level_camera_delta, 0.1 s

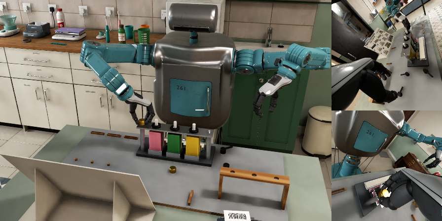R -98 671 1194, -1 100 2, 96 0 26, 17, tips 15 30 124, 24 63 125, 6 62 125. L 358 580 1103, 0 100 0, 86 0 51, 43, tips 15 -18 124, 24 -76 125, 6 -76 125. Base. Camera 834, 0 46 89, 100 0 0

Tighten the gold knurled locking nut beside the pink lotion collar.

R500500501500557500485t503517494i498491497m499491497 L500500500500500500499t500500500i500500500m500500500
